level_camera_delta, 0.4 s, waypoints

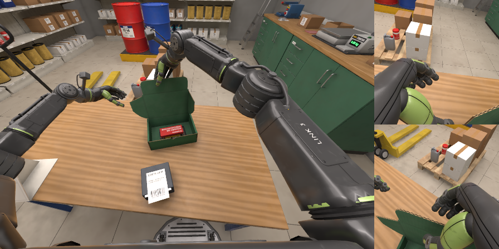R -136 312 549, -44 88 -18, -22 9 97, 42, tips 15 19 124, 21 75 126, 4 75 126, -13 76 122, -28 78 110. L -333 419 549, 70 70 14, 21 -2 -98, 72, tips 15 -3 124, 21 -91 126, 3 -90 125, -12 -91 122, -28 -93 108. Base. Head -1 48. Camera 1416, 0 74 67, 100 0 0

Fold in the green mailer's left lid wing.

R476546490501498499500t500500500i500500500m500500500r500500500l500500500 L500501501500500500501t500500500i500500500m500500500r500500500l500500499 B500500500
